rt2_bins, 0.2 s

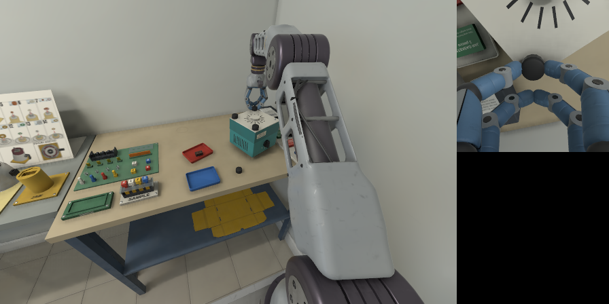R 1017 -214 170, 0 0 -100, 26 97 0, 21, tips 19 -18 146, 18 19 146, -18 6 142, -18 -5 142. Base. Head -19 39. Camera 321 162 503, 74 -26 -63, -33 -94 0

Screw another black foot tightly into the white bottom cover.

0 125 123 129 128 128 39 242 128 128 128 128 128 128 128 128 128 128 128 128 128 128 128 128 128
